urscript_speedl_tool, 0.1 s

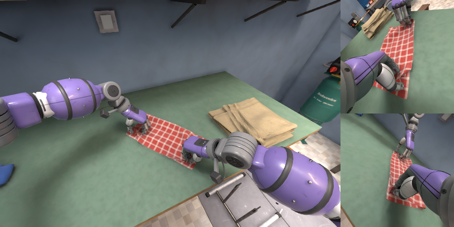R 72 472 267, -7 99 8, -71 -11 70, 0, tips 15 42 123, 21 55 126, 4 56 125, -13 50 122. L -149 476 406, -16 99 -1, -98 -16 -10, 34, tips 15 -22 124, 21 -71 125, 4 -71 125, -13 -72 121. Base. Head 8 42. Camera 495, 0 67 74, 100 0 0

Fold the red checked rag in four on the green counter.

speedl(in_tool([0.000, 0.014, -0.004, 0.00, 0.00, 0.00]), a=5) # right
rq_move(255) # right
set_thumb([0.000, 0.000, 0.000]) # right
set_index([0.000, 0.000, 0.000]) # right
set_middle([0.000, 0.000, 0.000]) # right
set_ring([0.000, 0.000, 0.000]) # right
speedl(in_tool([-0.011, 0.005, 0.004, 0.00, 0.00, 0.00]), a=5) # left
rq_move(164) # left
set_thumb([0.000, 0.000, 0.000]) # left
set_index([0.000, 0.000, 0.000]) # left
set_middle([0.000, 0.000, 0.000]) # left
set_ring([0.000, 0.000, 0.000]) # left
set_base([0.000, 0.000, 0.00])
set_head([0.00, 0.00])
